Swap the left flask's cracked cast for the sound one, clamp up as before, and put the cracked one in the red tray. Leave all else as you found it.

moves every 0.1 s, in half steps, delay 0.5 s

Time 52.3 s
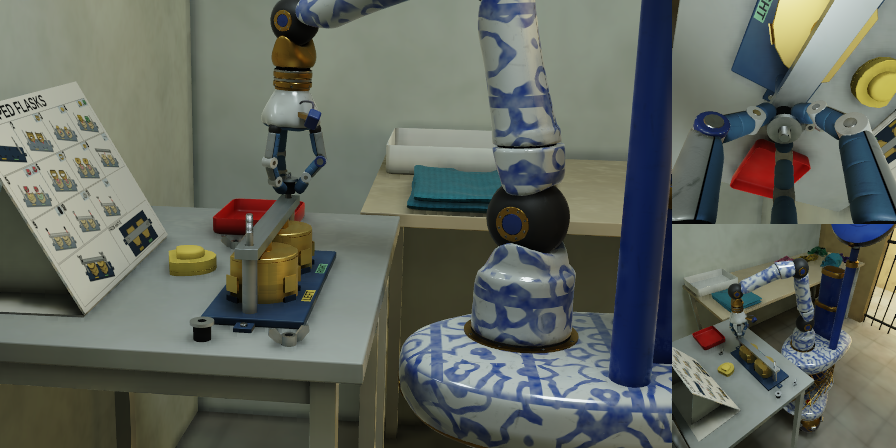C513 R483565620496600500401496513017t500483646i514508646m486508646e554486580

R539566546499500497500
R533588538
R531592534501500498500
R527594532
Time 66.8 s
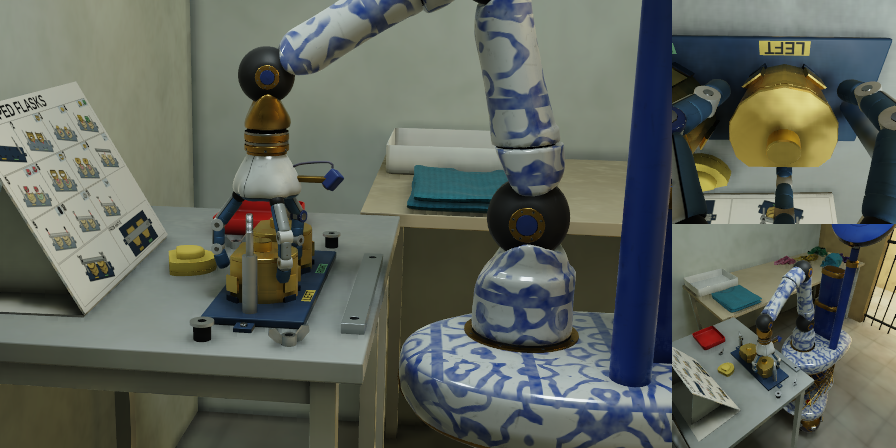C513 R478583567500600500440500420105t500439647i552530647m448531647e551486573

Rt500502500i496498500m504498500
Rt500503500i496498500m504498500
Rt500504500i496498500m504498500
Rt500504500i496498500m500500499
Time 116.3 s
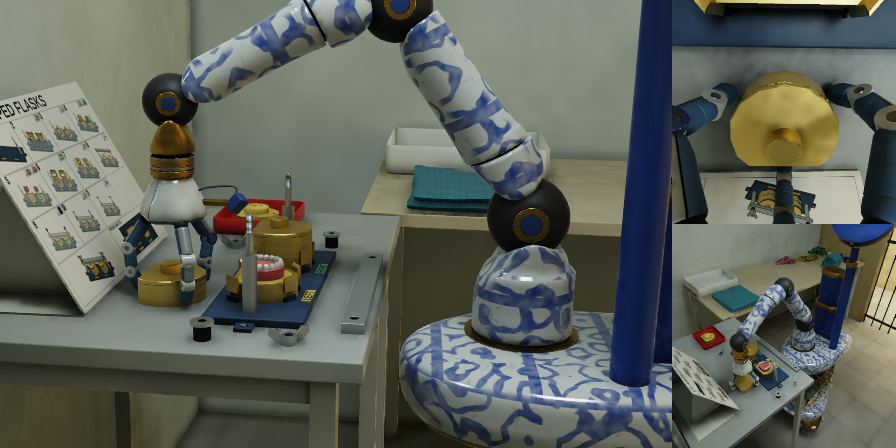C513 R446592571500600500440500420089t500446647i545526647m456526646e520498576

Rt500518497i475486495m526486495
Rt500526494i466481490m534481489
Ri467482490
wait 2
R503472499
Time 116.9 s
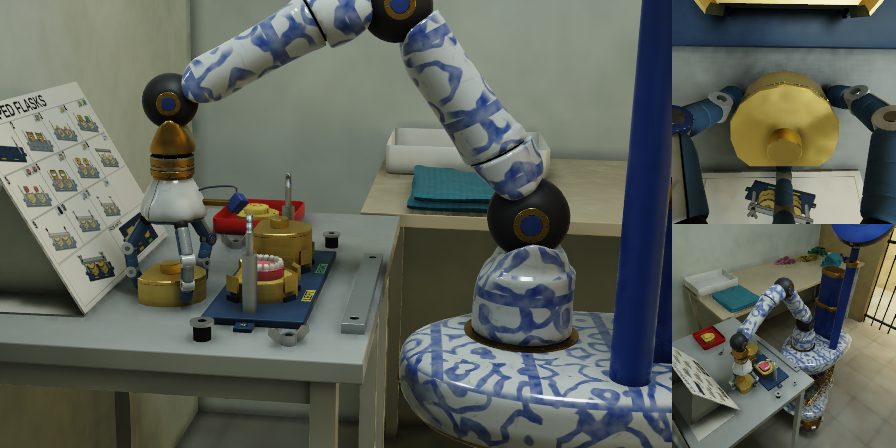C513 R446592571500600500440500420081t500452647i542524646m458524646e520498576

R508444498
R524416496
R542400494
R560404491
R573416490
R583430489
R589446488
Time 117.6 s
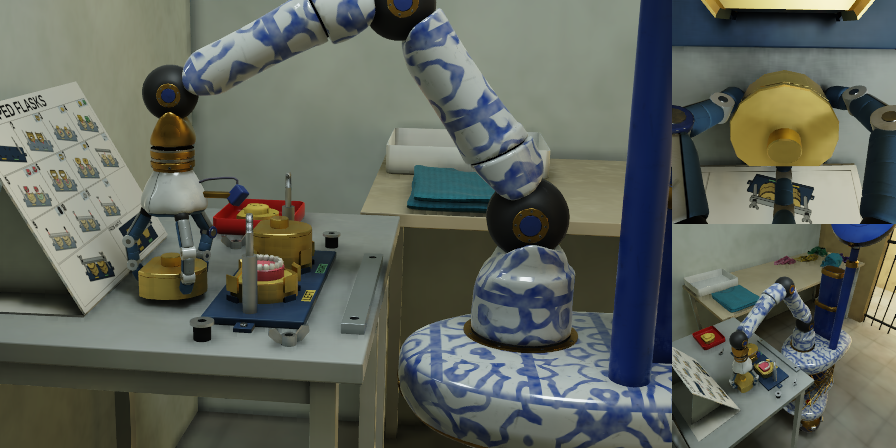C513 R446588571500600500440500420080t500452646i542524646m459524646e522497576

R583494489
R570538490
R545556493
R522546495i467484490
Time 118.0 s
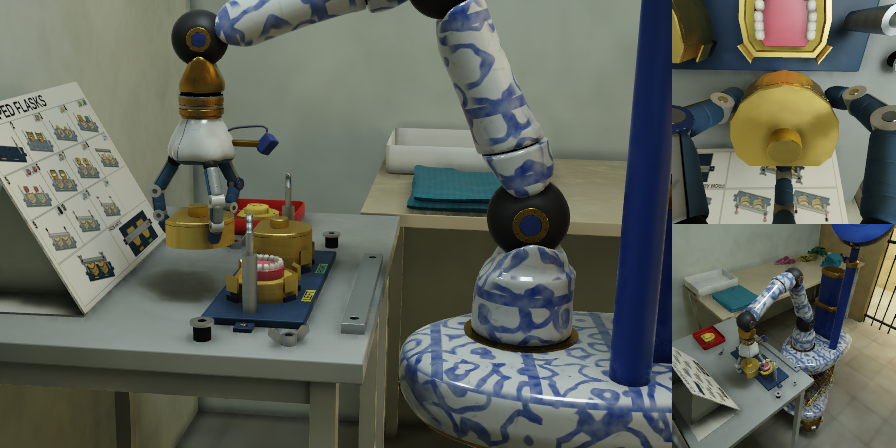C513 R458570569500600500440500420080t500452646i542524646m459524646e537489574

R508526498
hold
hold
hold
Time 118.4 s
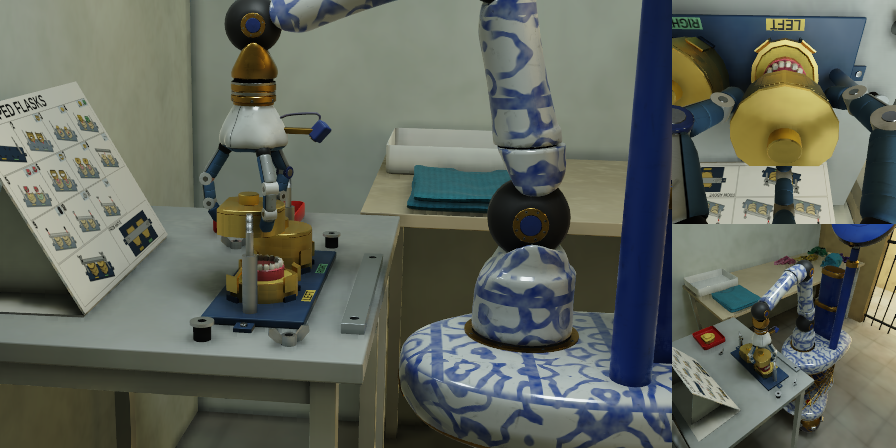C513 R475569567500600500440500420080t500452646i542524646m459524646e553485572

hold
hold
R500496500
R500502500
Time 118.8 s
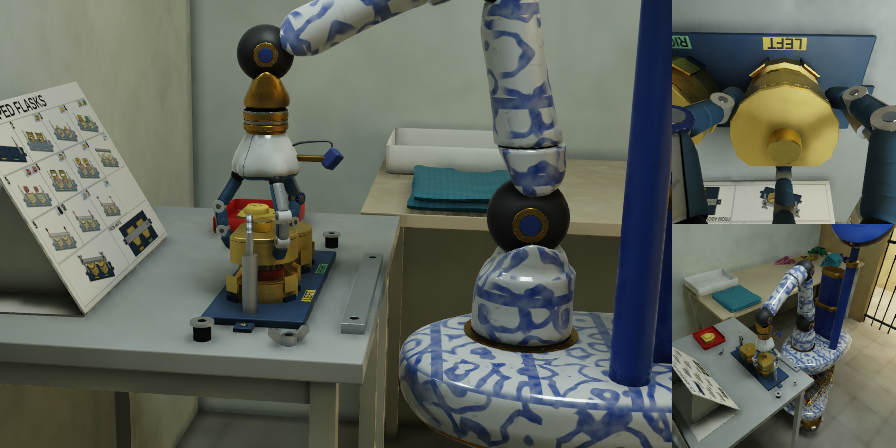C513 R478576567500600500440500420080t500452646i542524646m458524646e553485572

R502506501
R502506501m533483490
R500504500
R500506500
R500506500
R502504501
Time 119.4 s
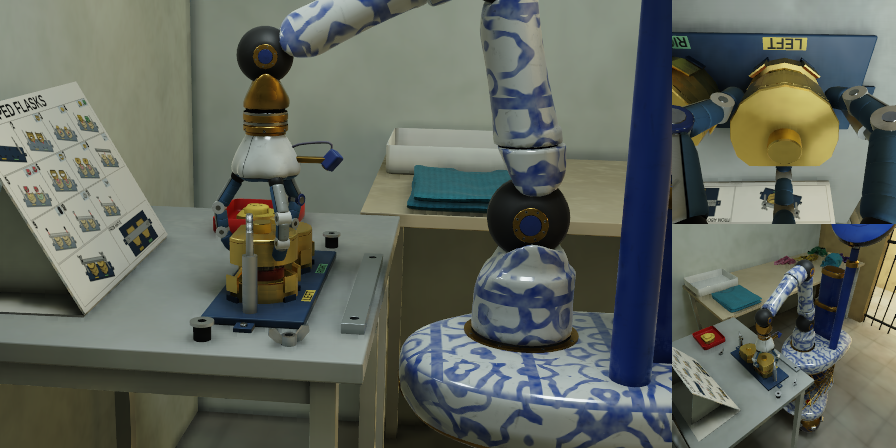C513 R478577567500600500440500420080t500452646i542524646m458524646e553485572

R500502500
R500502500
R500502500
R502502501
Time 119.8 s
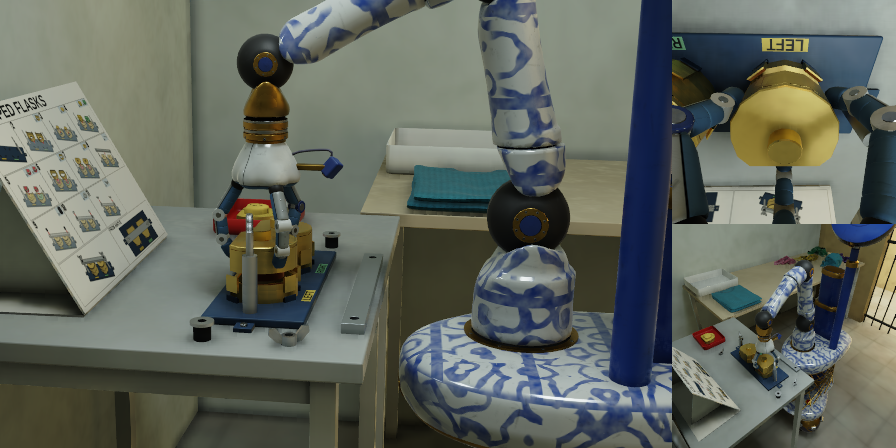C513 R478579567500600500440500420080t500453646i542525646m458524646e552485572

R502504501
R500504500
R500506500
R500504500
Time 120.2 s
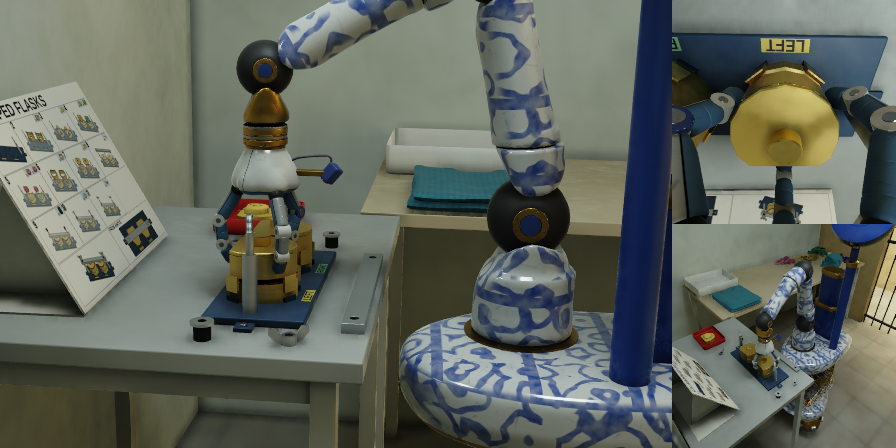C513 R478581567500600500440500420080t500453646i542525646m458524646e551485572

hold
hold
R500494500500500500500m534483489
hold
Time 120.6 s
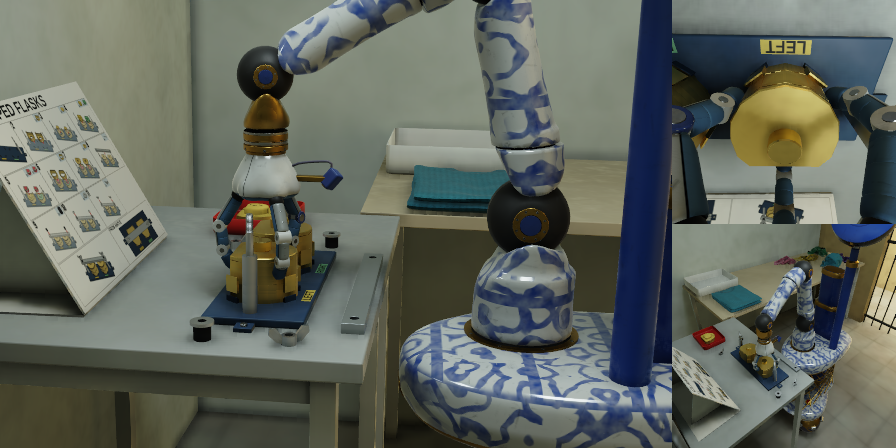C513 R478583567500600500440500420080t500453646i542525646m458524646e551486572

R500496500
hold
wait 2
R500500500t500512498i482491497m518491497
Rt500499500i500500501m500500501
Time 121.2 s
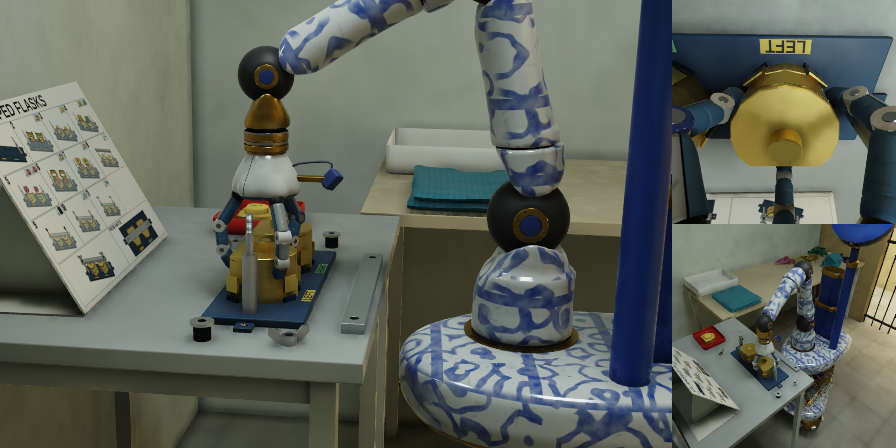C513 R478583567500600500440500420080t500453646i542525646m459524646e551486572

Ri501500500m499500500
Rt500499500i501501500m499501500
Rt500499500i501501500m499501500
Rt500498500i502501500m498501500
Rt500491500i507504500m493504500
Rt500492500
Ri504502500
hold
R500488500
R500464500
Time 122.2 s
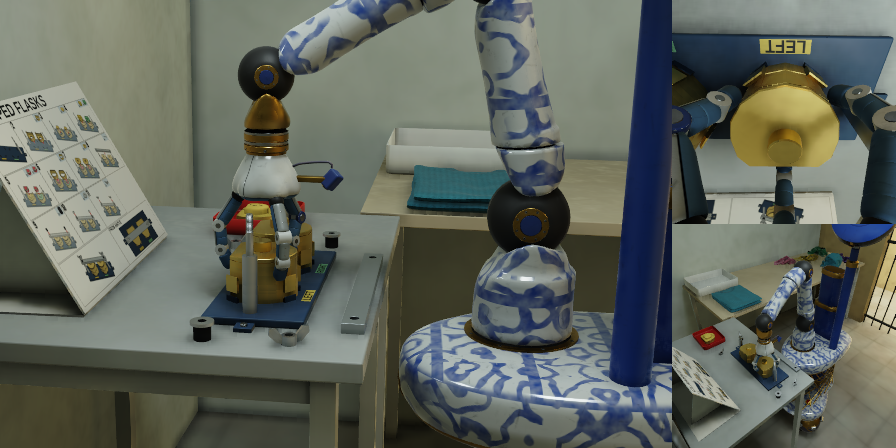C513 R478583567500600500440500420087t500449646i545526647m455526647e551486572

R509440504500510500500
R526428507500526500500
R550444515501546498500
R571486522501566498500
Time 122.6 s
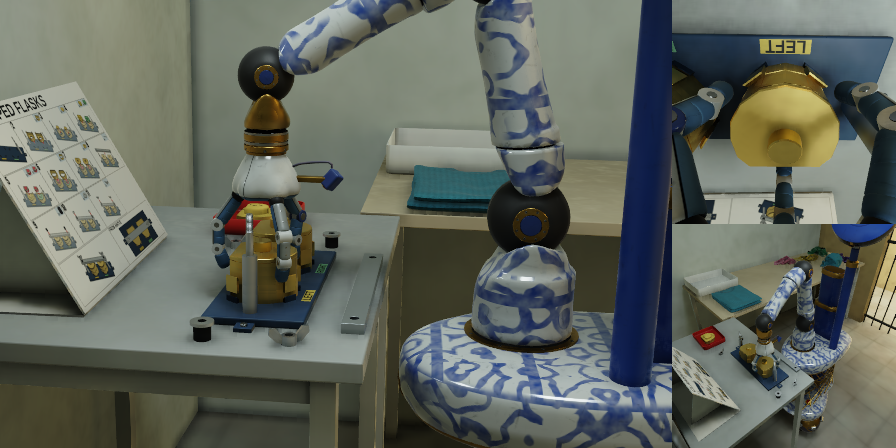C513 R478583567500600500440500420100t500442646i550529647m450529647e551486572

R583524527502576497500
R585544526500578496500
R579554525499574497500
R573562523501568498500
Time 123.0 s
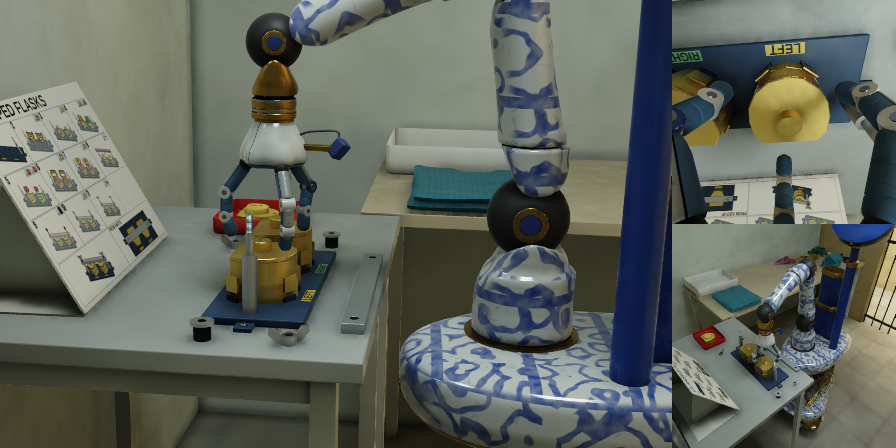C513 R481571568499600500430499428100t500442646i550529647m449529647e557484572

R560560517501554498500
R542550513499538497500
R523532508499522497500
R511514502
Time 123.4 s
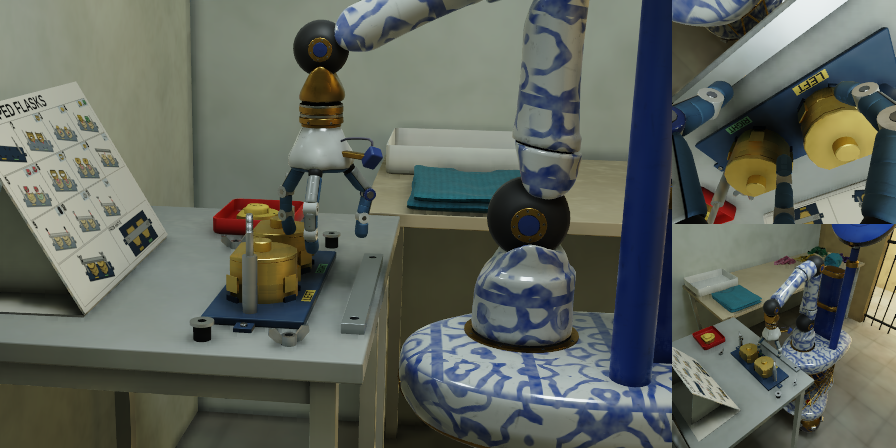C513 R498576574501600500403501475100t500442646i550529647m449529647e572484570

hold
R500500500
hold
hold
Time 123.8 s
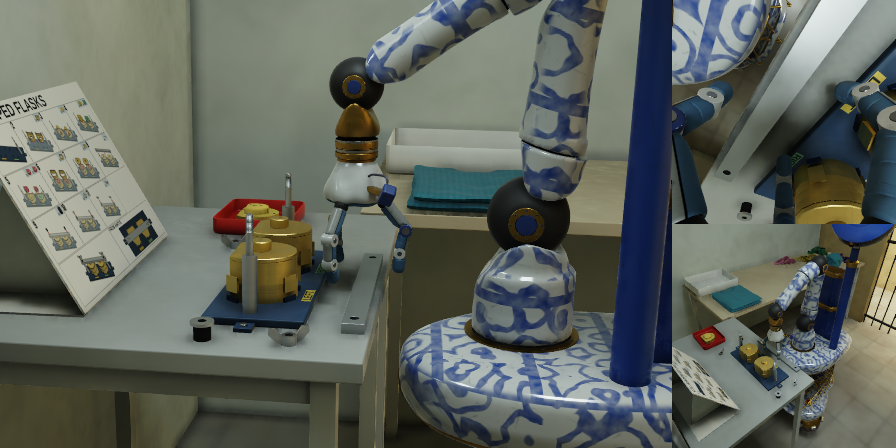C513 R510588577502600499401502512100t500442646i550529647m449529647e577485568

R500502500t500505500i498499500m502499500
R500506500t500511500i493496500m507496500
R500506500t500513500i490494500m510494500
R500506500t500508500i490494500m510494500
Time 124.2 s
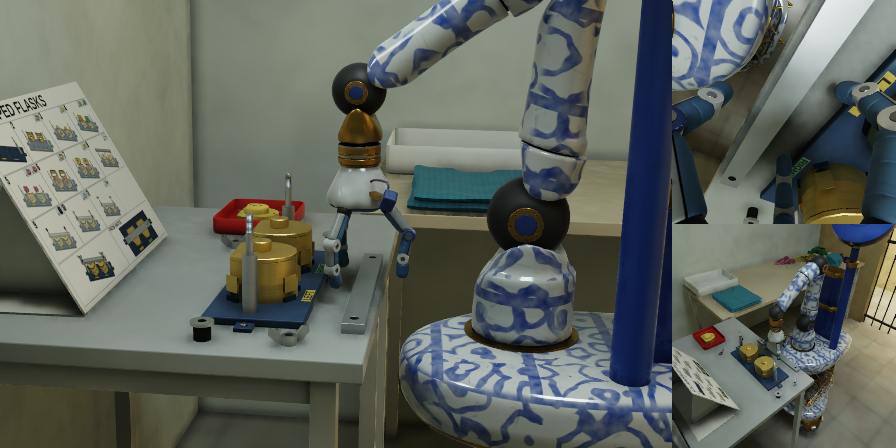C513 R510589577502600500401502512100t500442646i550529647m449529647e577485568

R499506502t500507500i490494500m510494500
R497506501500502500500t500509500i491495500m510494500
R498506499t500506499i492496498m507496498
R500508500t500501500i499499500m501499500
R500508500t500501500i498499500m502499500
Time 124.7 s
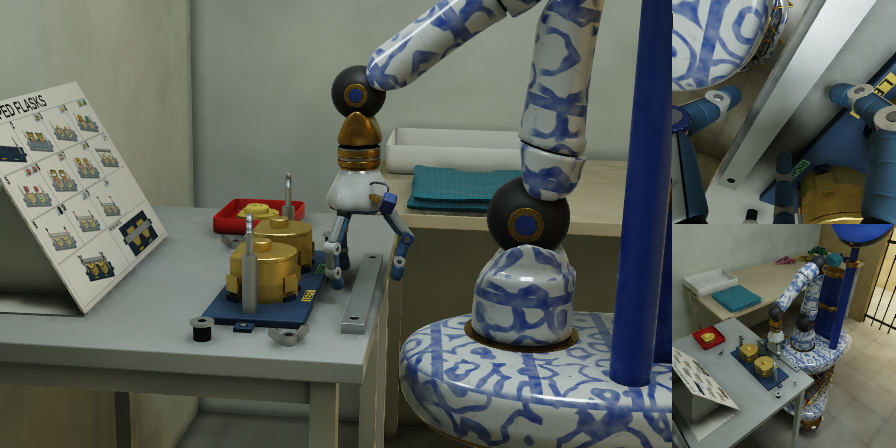C513 R510590577503600500401503512085t500451646i545526647m455526647e577484568

R500506500t500510498i488493497m513493497
Rt500501500i499499500m501499500
Rt500505500i494497499m506497499
Rt500496502i505503502m494503502
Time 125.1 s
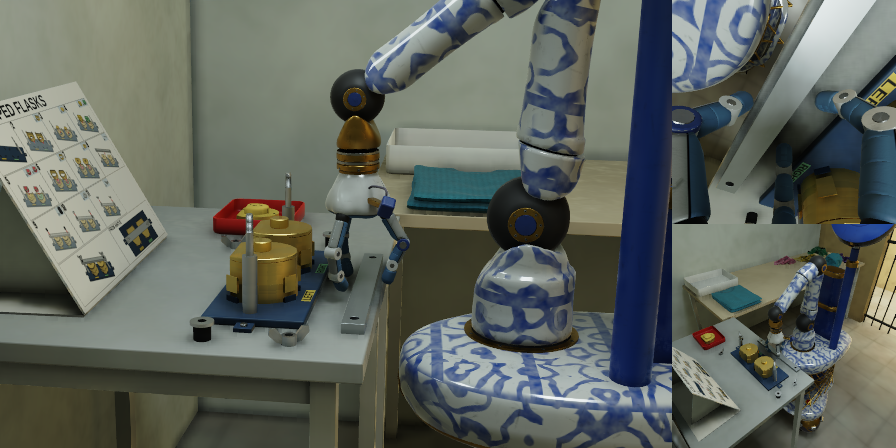C513 R510591577503600500401503513062t500461646i533519646m466519646e575484568

Rt500498501m496502501
hold
R499504502
R499506502
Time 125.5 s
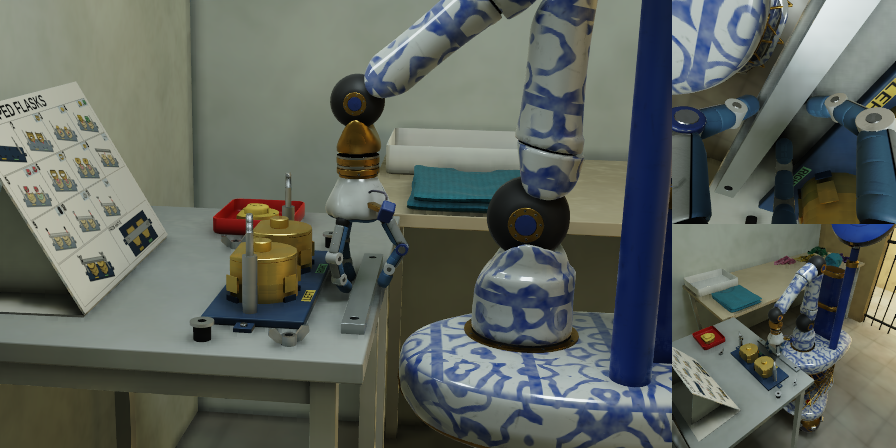C513 R510593577503600500401503513047t500467645i527515645m474515645e574484569

R500508500
R501510498
R500512500i501500500
R500508500
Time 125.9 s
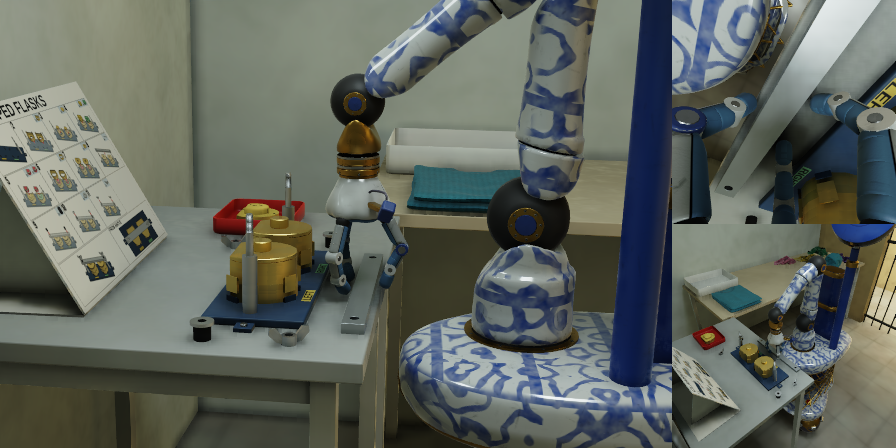C513 R510593577503600500401503513056t500463647i531518647m469518647e575484569

R500500500
hold
Ri501501500
hold
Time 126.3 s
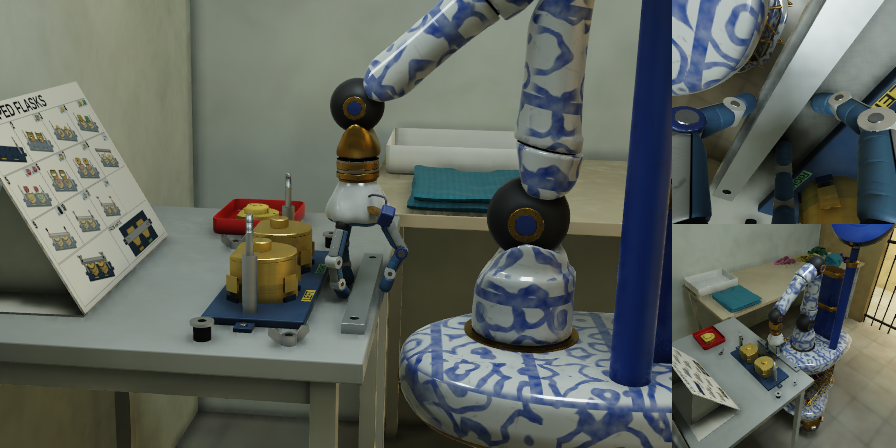C513 R510594577503600500401503513057t500463647i531518647m468518647e573484569

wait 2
Rt500504500i497499500m503498500
R502502501t500510500i492496500m508496500
Rt500512500i490494500m510494500
Rt500505500i491494500m509495500
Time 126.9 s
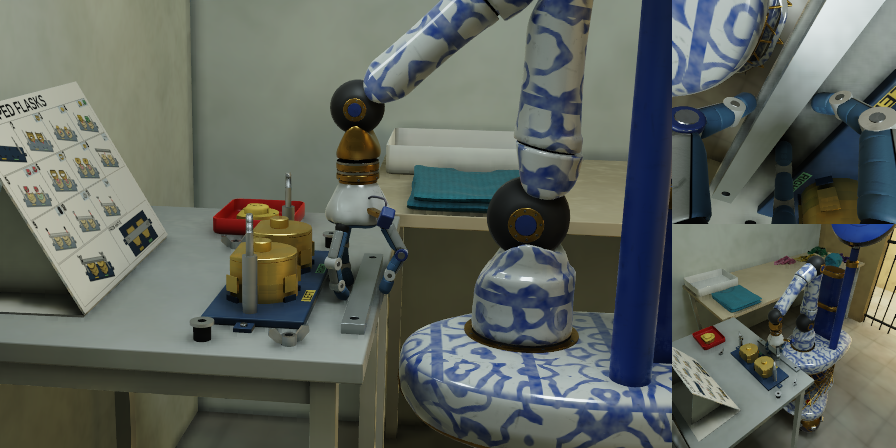C513 R510595577502600500401502513058t500463647i532518646m468518646e573484569

Rt500500499i496497500m504498500
Rt500502499m500499500
Rt500509498i495496498m505496498
R500502500t500514496i489493495m511493495
Rt500517494i485490493m516490493
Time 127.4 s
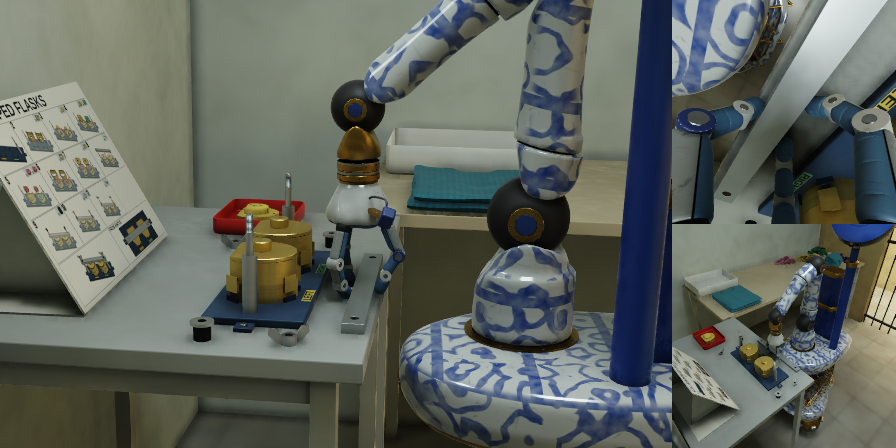C513 R510595578502600500401502513042t500472647i525515646m475515647e573484569

Rm512490494
Ri493490496m507490496
Rt500515494i496490497m503490497
Ri497489497m503489497
hold
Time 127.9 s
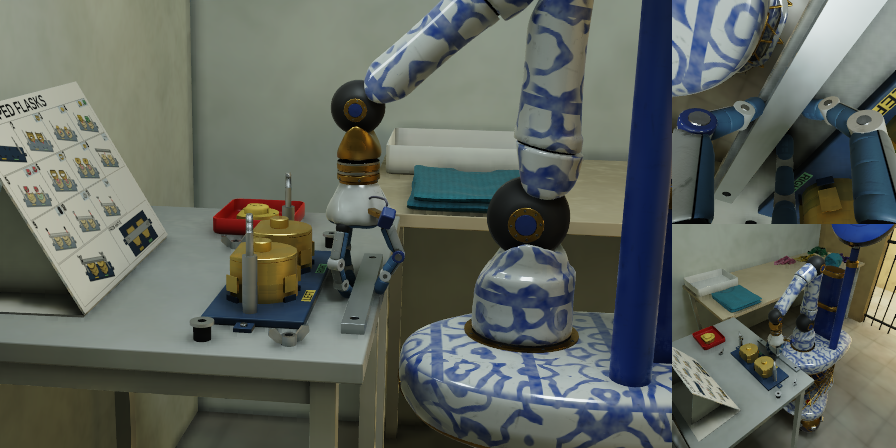C513 R510595578503600500401503513034t500472647i519514645m481514645e573484569

Ri498488497m502488497
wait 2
R500474500t500516494i499488497m501488497
R497446501
R483420504
R467406507t500517493i500489497m500488497
R448406512
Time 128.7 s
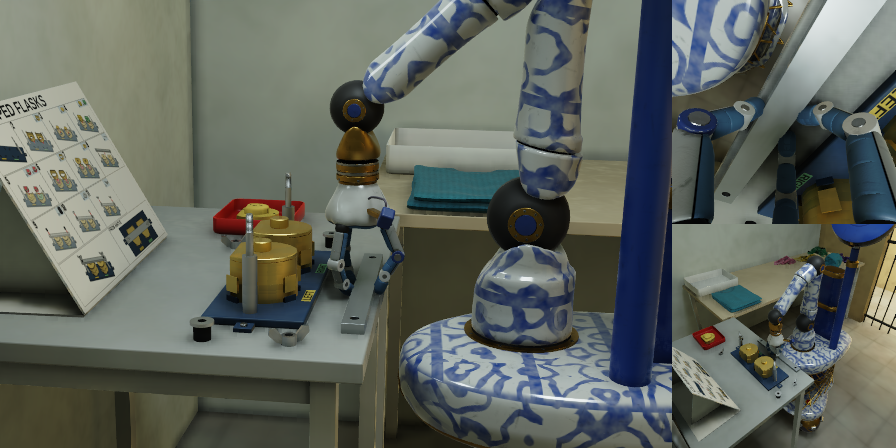C513 R510595578503600500401503513029t500472647i515512644m485512644e573484569

R435416513i501488498m499488498
R425422516
R425424516502500501500
R423432517
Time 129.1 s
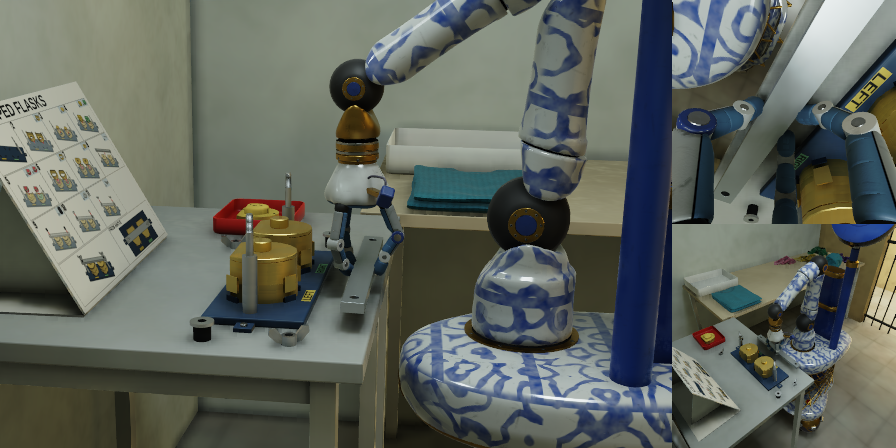C513 R509585578502600500401502513029t500471647i516512644m484511644e578485568

R421442516
R432468513
R450492511
R472502506
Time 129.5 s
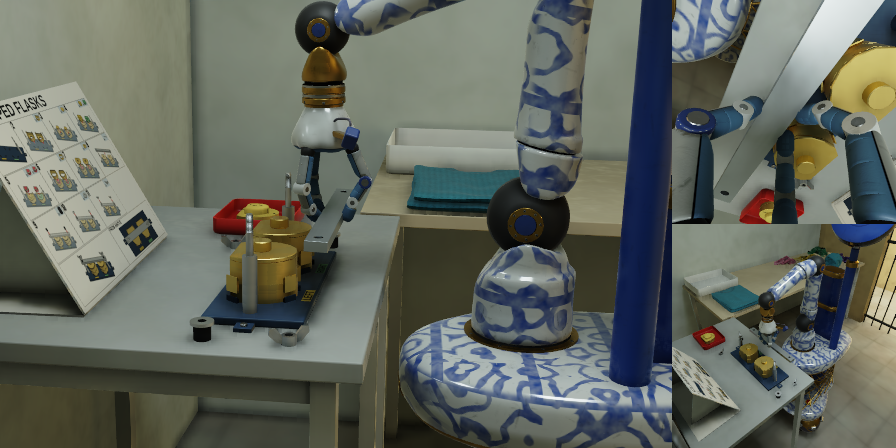C513 R496567580503600499401503512029t500470647i516511644m484511644e572484570

hold
hold
hold
hold
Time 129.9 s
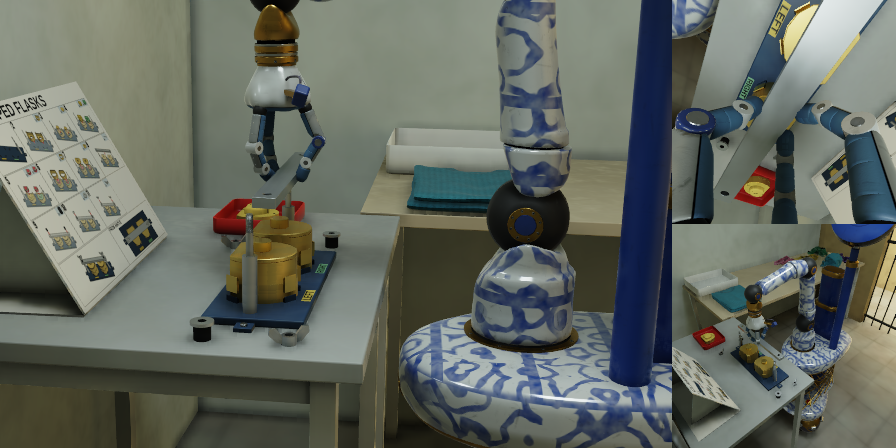C513 R480555583503600500401503513029t500470647i516511644m484511644e558484573

hold
R500502500
R498506499502502501500
R497510501t500519493i501489498m499489498
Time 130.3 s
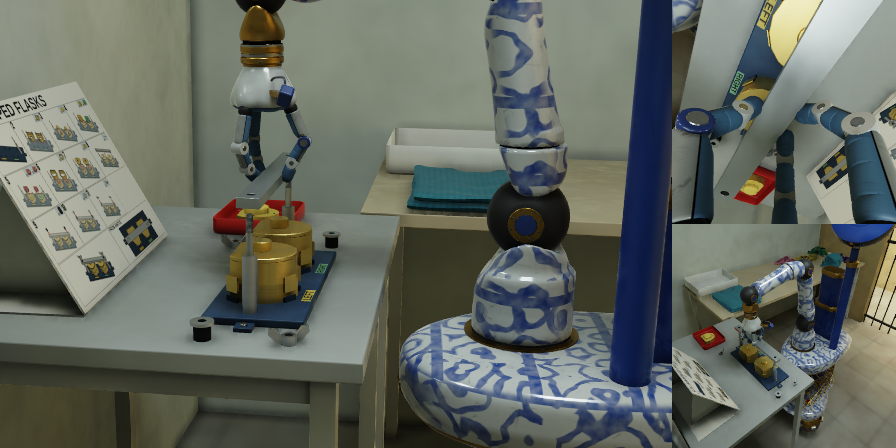C513 R476556584502600500401502512029t500470647i516511644m484511644e555485574

R497510501
R500508500499500502500
R500506500
R500504500
R500506500
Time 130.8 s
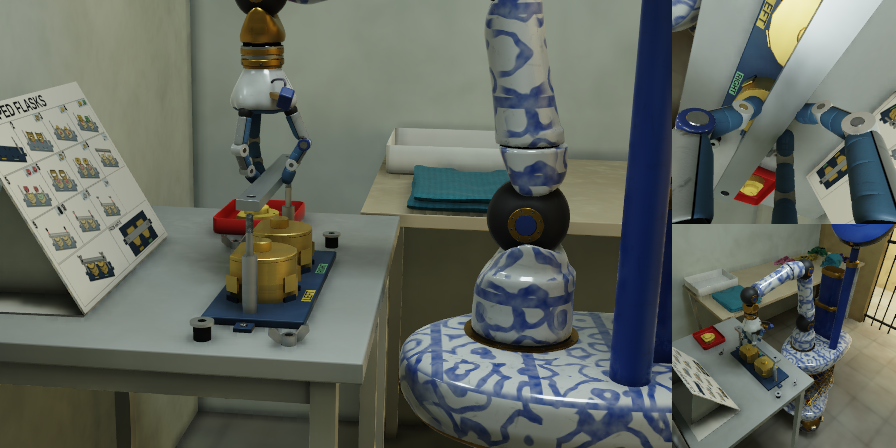C513 R476556584502600501401502513029t500470647i516511644m484511644e555485574

R501508498t500517494i492494495m509493495
R502508501
R500508500
R500508500
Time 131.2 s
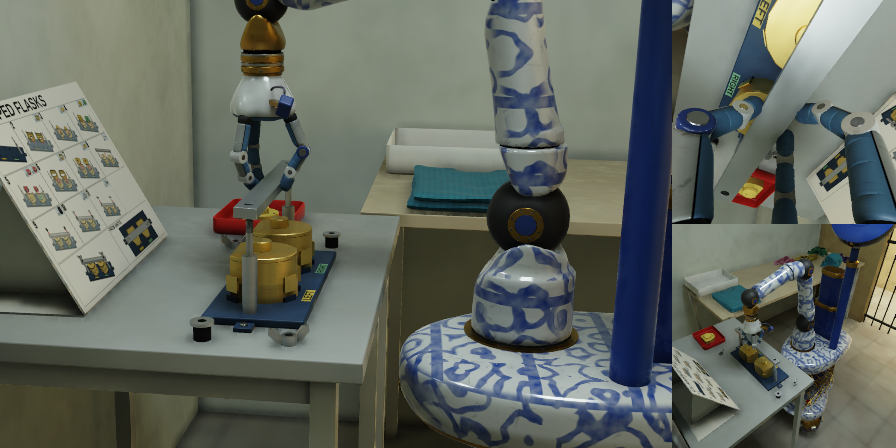C513 R476559584501600500401500513029t500470647i516511645m484511645e555485574

R500510500i495492497m505492496
R500510500
R500510500
R500508500
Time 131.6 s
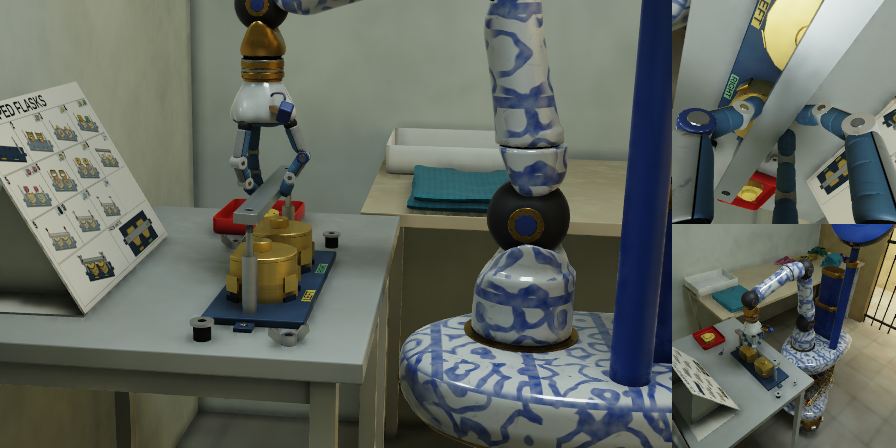C513 R476561584501600500401501513028t500471647i514512644m486512644e555485574

R500508500i496491497m503491497
R500510500
R500498500
hold
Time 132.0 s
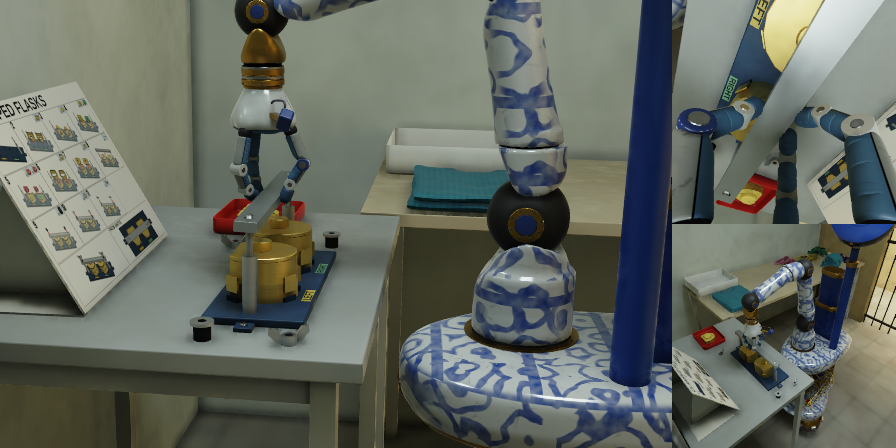C513 R476563584501600500401501513026t500471647i513512643m488512644e554485574

hold
hold
Rt500517494i497490497
hold
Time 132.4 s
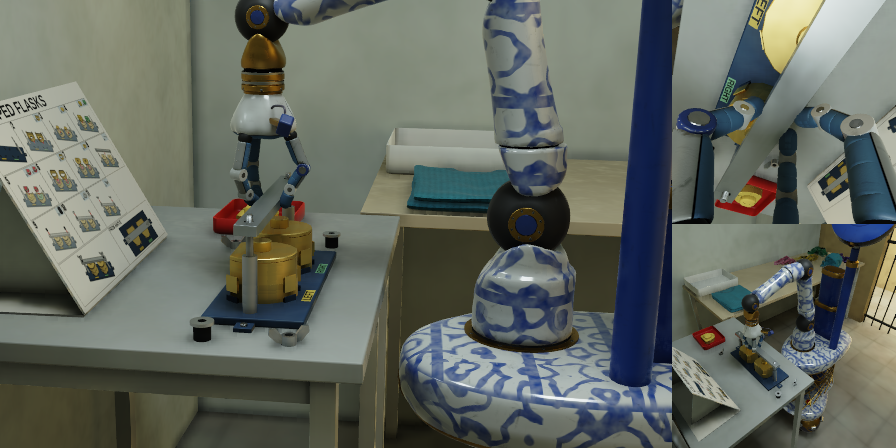C513 R476565584501600500401501513026t500472647i512512643m488512643e554485574

R500496500i498490497m502490497
R503494499
R503492499
hold
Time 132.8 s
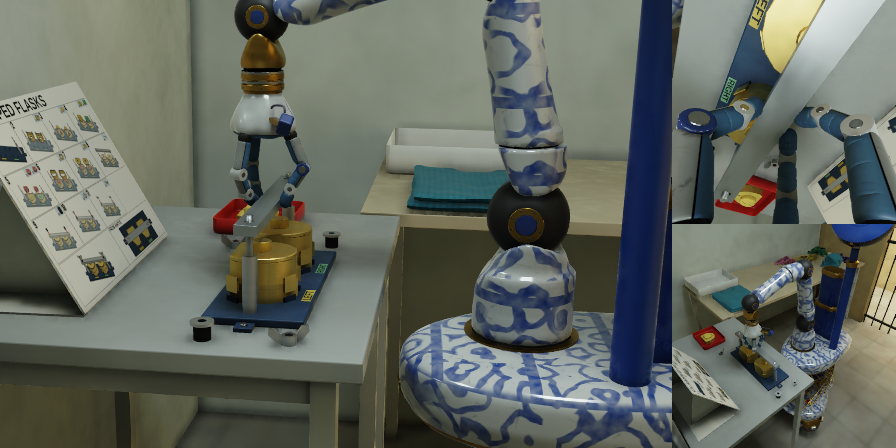C513 R476565584501600500401501513026t500471647i512512643m488512644e554485574

R500496500499500497500t500516494i495493496m505493496
hold
hold
hold
R502498501499500502500
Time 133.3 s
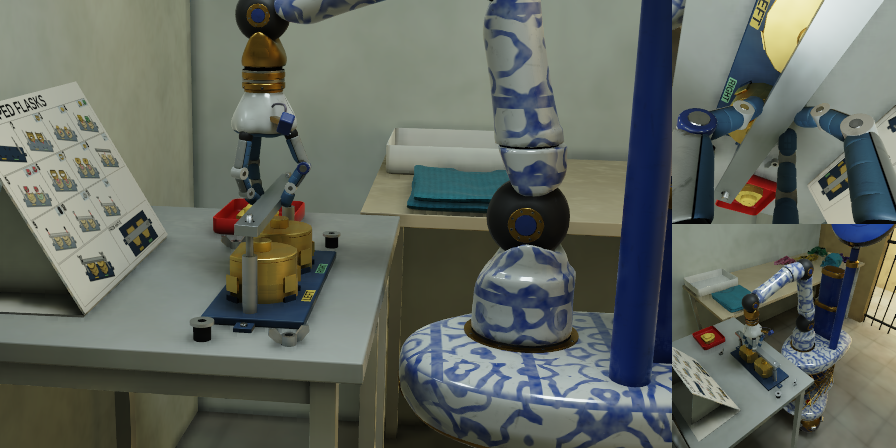C513 R476564584501600500401500513026t500471647i513512643m487512644e555485574

R502500501
R500502500
R499502497
R501502498
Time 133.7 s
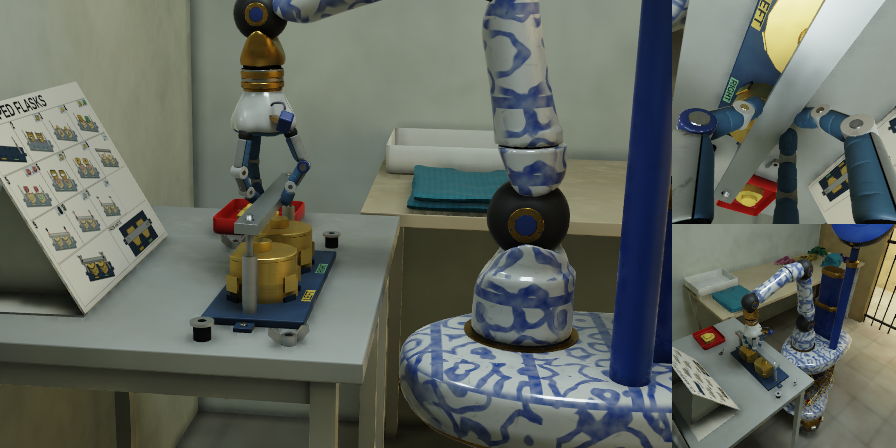C513 R476564584502600500401502513026t500471647i512512643m488512643e554485574

hold
R501500503
hold
R501502503
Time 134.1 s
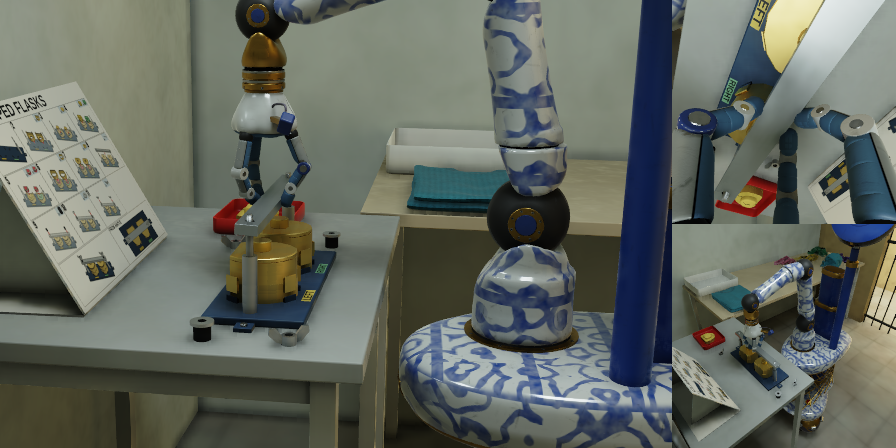C513 R476565584501600500401501513026t500471647i512512643m488512643e554485574

hold
R500504500
R501506498
hold
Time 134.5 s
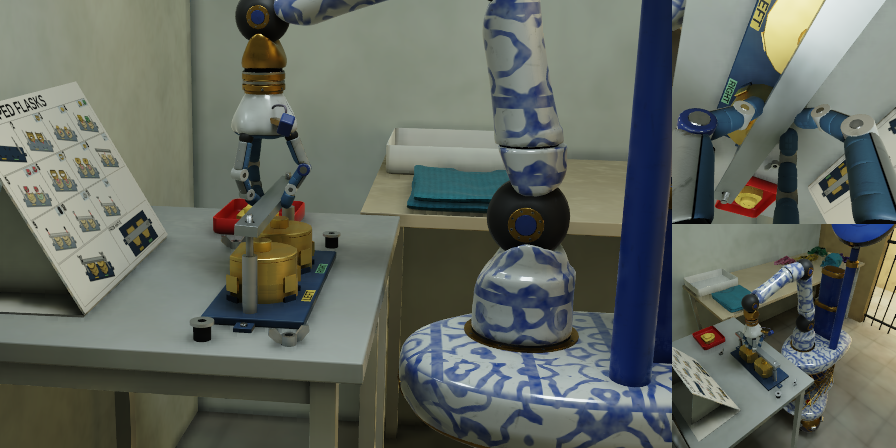C513 R476565584501600500401501513025t500471647i512512643m488512643e554485574

R500498500
hold
hold
R500498500
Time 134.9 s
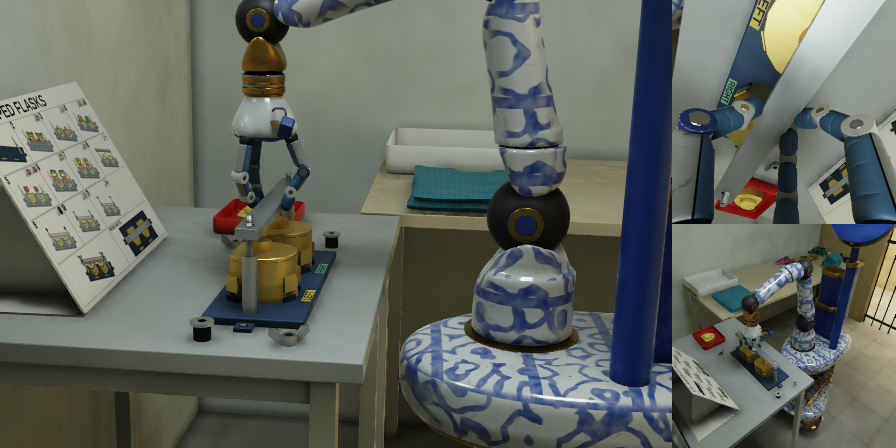C513 R476566584501600500401501513025t500471647i512512643m488512643e554485574

R498502499499498497500
R498508499497498493500
R498510499497500493500
R500510500
R500508500
R500508500
R500510500
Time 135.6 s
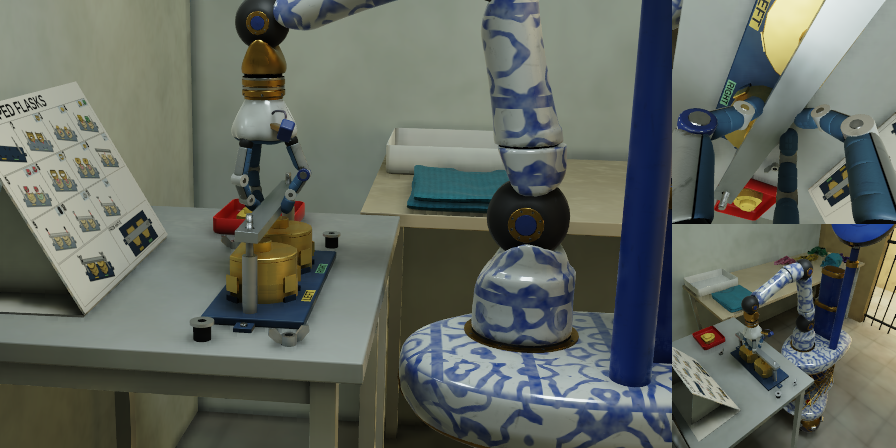C513 R476567584502600500401502513026t500472647i512512643m488512643e553485574

R500510500
R500508500
R500508500
R500506500
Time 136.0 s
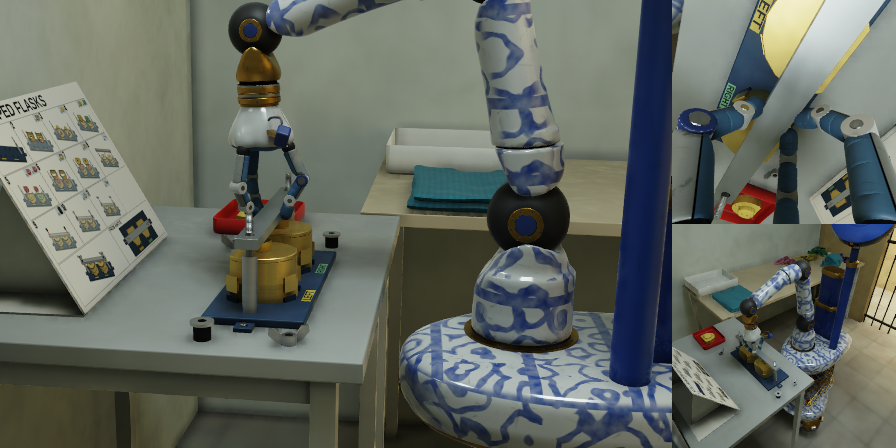C513 R476569584505600498401505513026t500472647i512512643m488512643e551486575

hold
R500498500
hold
hold
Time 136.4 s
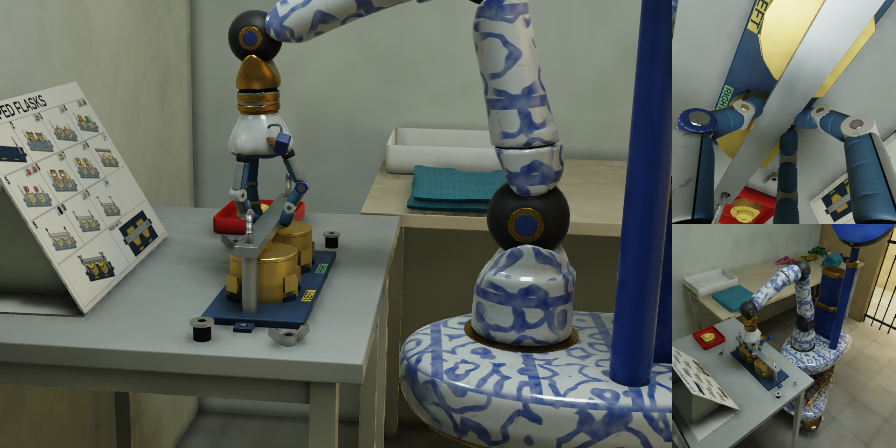C513 R476572584505600498401505513026t500472647i512512643m488512643e550486575

hold
hold
hold
R500500500t500515495i497495498m503494498
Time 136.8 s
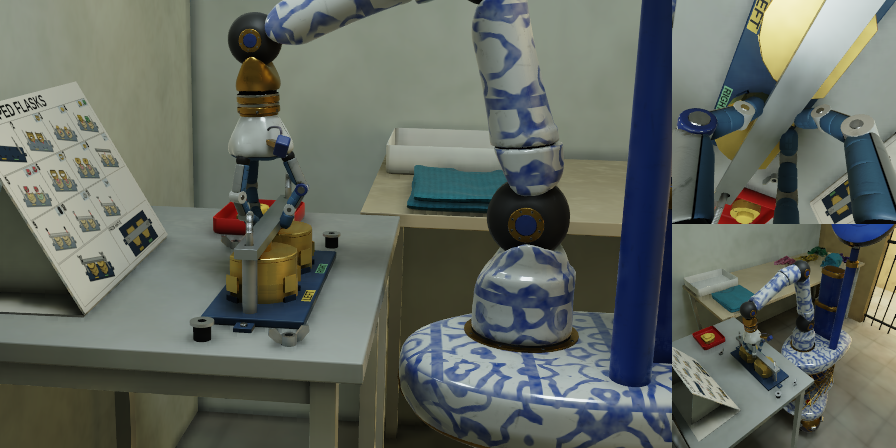C513 R476572584505600498401505513025t500472647i512512643m488512643e550486575

Rt500507497i505499501m495499501
Rt500497499i514505503m486505503
R500500500t500492500i518507504m482507504
Rt500492500i518506503m482506503
Ri510502501m490502501
Rt500499500i504500500m496500500
Ri500499500m500499500
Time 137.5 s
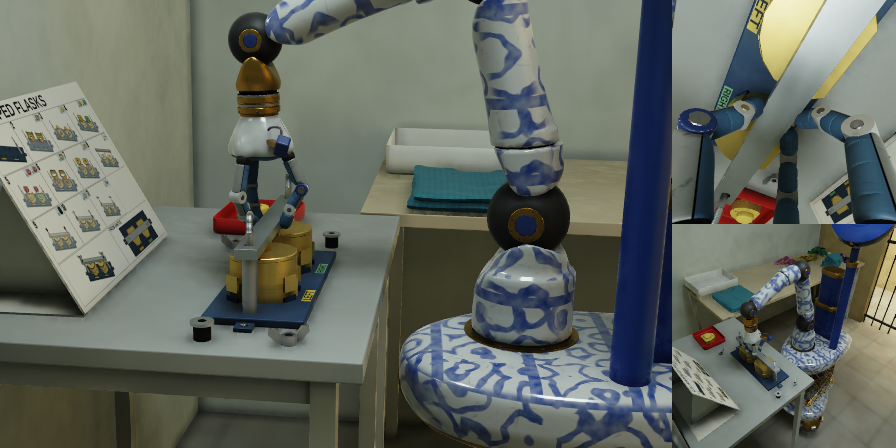C513 R476573584505600498401505513027t500472647i512513643m488513643e550486575

R502488501
R502462501
R507442514
R517436540501500503500
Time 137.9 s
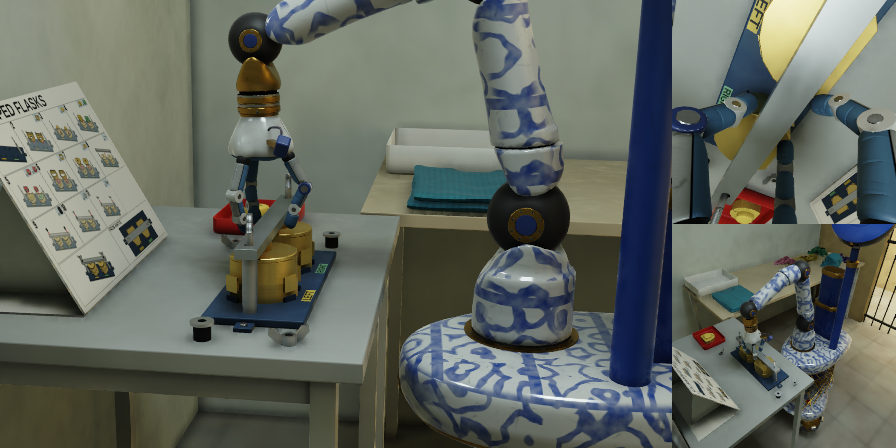C513 R476573584505600498401505513057t500464647i531519647m469519647e550486575

R528444568
R538462586501500503500
R542478594502500504500
R546484596502500504500
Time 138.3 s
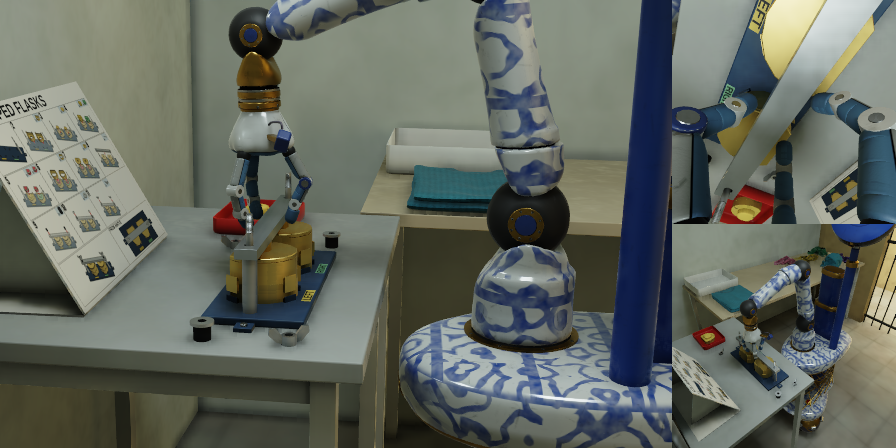C513 R476569584505600498401505513056t500464647i531518647m469518647e551486575

R543490596502500504500
R542494598
R544506595503500502500
R542524591502500504500
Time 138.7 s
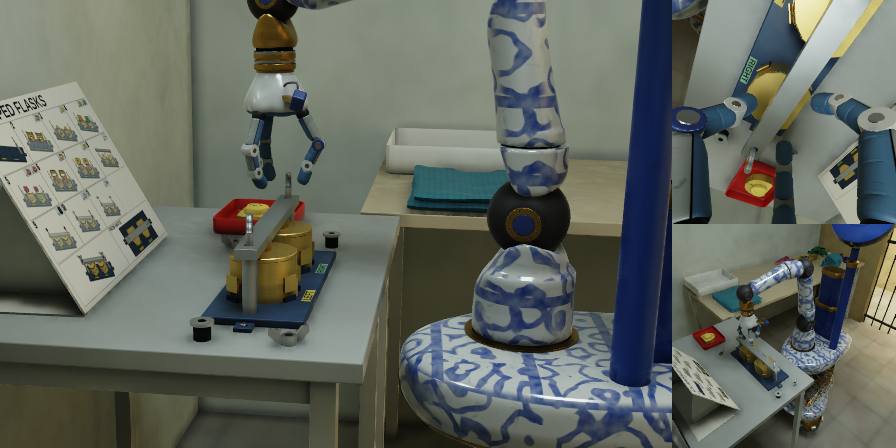C513 R481558596502600498401502513056t500464647i531518647m469518647e557485575

R536548580
R529572566502500501500
R523588550503500502500
R518594538
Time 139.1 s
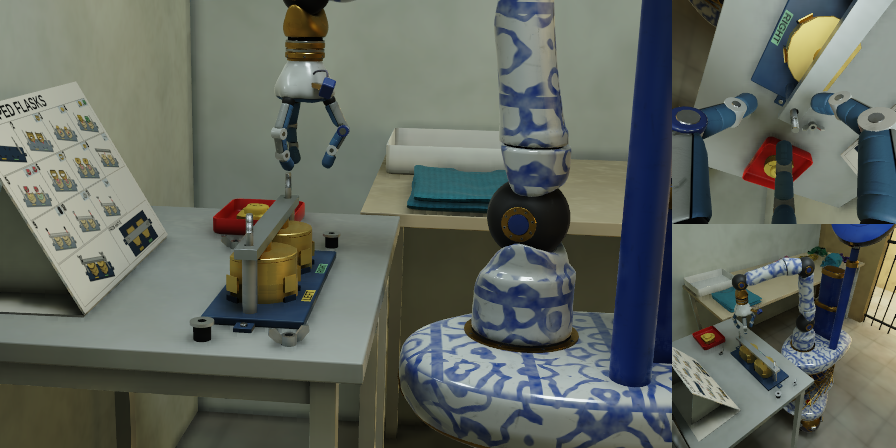C513 R490556617499600499401499513056t500464647i531518647m469518647e560484577

R513588527
R508570517502500501500
R505548508
R502522501
